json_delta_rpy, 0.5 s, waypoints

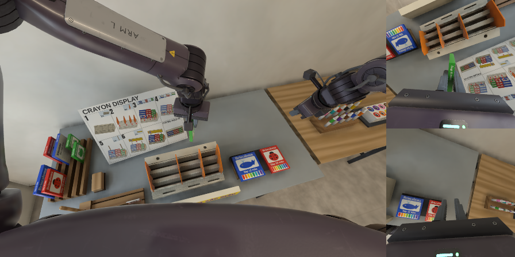R 511 -399 290, 39 0 -92, 52 -82 22, 18. L 458 1 282, 10 -1 -99, 17 98 0, 12. Base. Head 0 57. Camera 126 -3 769, 54 0 -84, 0 -100 0

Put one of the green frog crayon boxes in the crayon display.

{"right": {"position": {"x": -0.2, "y": -0.2, "z": 0.0}}, "left": {"position": {"x": -26.5, "y": -39.0, "z": -12.8}, "rotation": {"roll": -0.3, "pitch": -1.3, "yaw": -39.1}, "grip": 0.00}, "base": {"forward": -0.1, "left": 0.3, "turn_left": 0.0}}
